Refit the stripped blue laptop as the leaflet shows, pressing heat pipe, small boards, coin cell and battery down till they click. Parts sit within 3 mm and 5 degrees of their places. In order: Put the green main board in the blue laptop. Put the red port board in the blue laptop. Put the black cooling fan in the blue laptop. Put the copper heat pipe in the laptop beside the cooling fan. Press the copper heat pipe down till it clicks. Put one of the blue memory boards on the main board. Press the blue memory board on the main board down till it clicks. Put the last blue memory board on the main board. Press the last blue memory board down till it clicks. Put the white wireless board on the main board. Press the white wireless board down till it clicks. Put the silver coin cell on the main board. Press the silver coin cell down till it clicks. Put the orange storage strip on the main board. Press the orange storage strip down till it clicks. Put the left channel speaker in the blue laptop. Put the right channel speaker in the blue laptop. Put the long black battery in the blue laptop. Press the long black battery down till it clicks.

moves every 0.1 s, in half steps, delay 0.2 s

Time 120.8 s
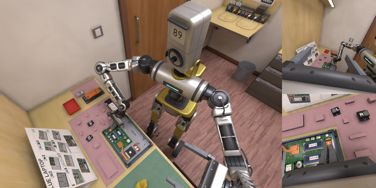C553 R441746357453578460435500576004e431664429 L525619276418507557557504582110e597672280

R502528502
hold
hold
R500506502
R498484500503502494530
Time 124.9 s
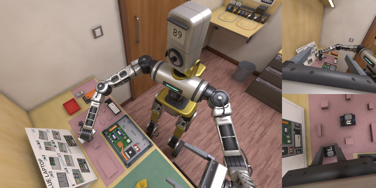C553 R398750344470591527567500574034e438671391 L524620276418507557557503582110e597672280

hold
hold
hold
hold
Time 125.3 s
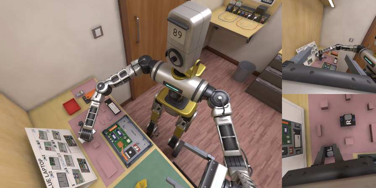C553 R398750344470591527567500574025e438671391 L524620276418507557557503582110e597672280

R500500500500500500494
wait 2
R500476500
R504452500
R526440495
R554444494502502500500
R581464491502504500500
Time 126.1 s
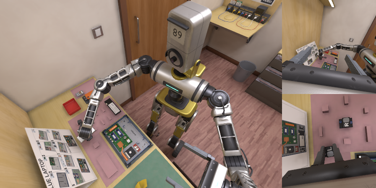C553 R399743344470591527567500574025e436668393 L524620276418507557557503582110e597672280

R601488489
R611502488500504498500e504502485
R613504487500506498500
R611502488500506500500
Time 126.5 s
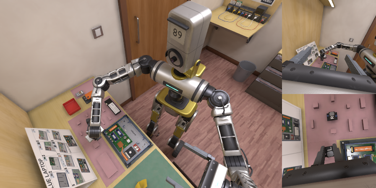C553 R418737342470591527568500573025e435665396 L524620276418507557557503582110e598672280

R613502487502506500500
R611500488
R611500488500504498500
R611502488500506498500e529514454
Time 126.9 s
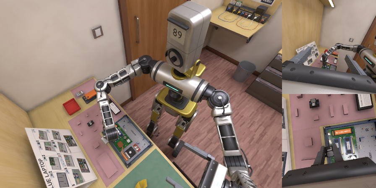C553 R443737339471591529571500570025e437667390 L524620276418507557557503582110e597672280

R609500486500506500500
R609500486500504500500e538504443
R611500488500504500500e543496439
R611500488500504498500e549488436
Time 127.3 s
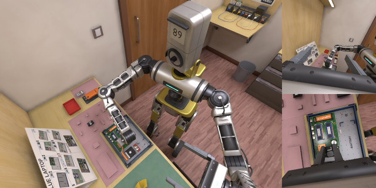C553 R467737336472591530574500568025e444671381 L524620276418507557557503582110e597672280

R605502488500504498500e554496442
R587510490500504500500e551508454
R568520492e545520469
R538530496500502498500
